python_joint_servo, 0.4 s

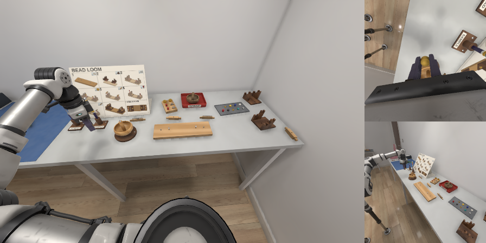R joints -92 101 81 82 80 100 -125, 612 433 127, 1 -1 -100, 73 68 0, 20. Torso joints 544. Camera 252 4 520, 72 4 -69, 5 -100 0
arm.servo_j([-1.598, 1.763, 1.409, 1.434, 1.393, 1.749, -2.190])
arm.gripper.move(0.020)
torso.move(0.544)

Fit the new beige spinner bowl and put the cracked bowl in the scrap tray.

arm.servo_j([-1.476, 1.836, 1.443, 1.468, 1.309, 1.719, -2.616])
arm.gripper.move(0.009)
